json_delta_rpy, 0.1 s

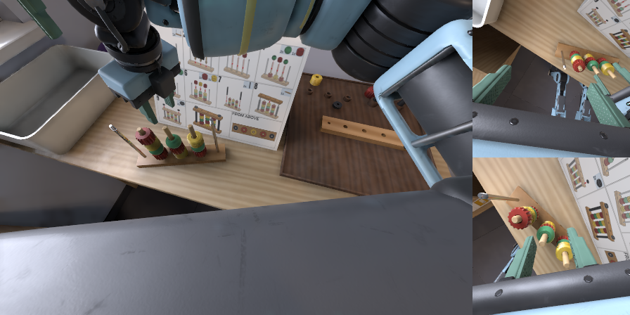R 469 133 943, 12 18 -98, 82 -58 -1, 46. L 498 294 1086, -9 0 -100, 0 -100 0, 110. Base. Head -6 63. Camera 204 -7 1201, 45 -4 -89, -10 -100 0

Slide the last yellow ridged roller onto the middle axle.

{"base": {"forward": 3.4, "left": -9.8, "turn_left": 0.7}}
